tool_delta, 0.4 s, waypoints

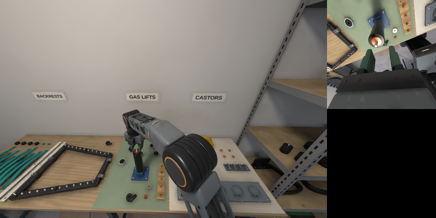R -147 479 427, 0 100 0, 95 0 -31, 38. Base. Camera 766, 0 49 87, 100 0 0

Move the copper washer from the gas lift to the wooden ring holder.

R510486551500499511500 B500500500
